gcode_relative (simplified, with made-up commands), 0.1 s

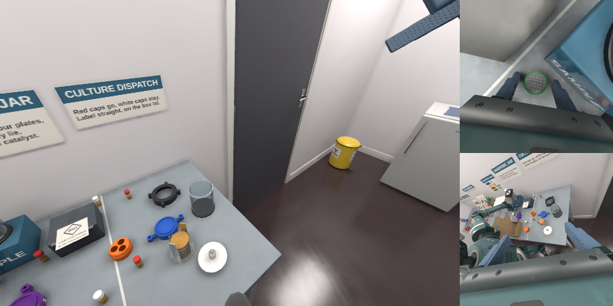R 379 -205 580, 18 77 -62, 83 -45 -32, 110. L 245 659 19, 10 35 -93, 95 -31 -2, 65. Base. Head 2 34. Camera 118 4 567, 83 3 -56, 4 -100 0

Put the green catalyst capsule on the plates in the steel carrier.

T2 G91 G1 X0.0 Y0.1 Z0.3 A0.0 B0.0 C0.0 S41.5
